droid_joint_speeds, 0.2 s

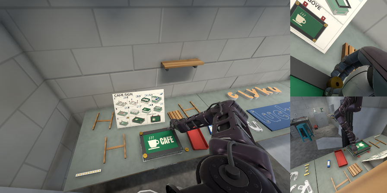R joints 59 65 -122 85 1 -33 126, 405 -428 894, 0 0 -100, 88 -48 0, 18, tips 15 24 105, 20 54 105, 5 56 105, -9 36 47, -18 35 43. Torso joints 880. Base. Head -28 42. Camera 123 -43 1608, 66 -34 -67, -47 -89 0

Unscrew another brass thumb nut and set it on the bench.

[-0.36, 0.19, 0.45, -0.31, -1.35, 1.08, -0.02, 0.96, -0.001, -0.038, 0.015, -0.002, 0.019, 0.007, 0.000, 0.019, 0.008, 0.000, 0.000, 0.000, 0.000, 0.000, 0.000, 0.000, 0.000, 0.000, 0.00, 0.00, 0.00]
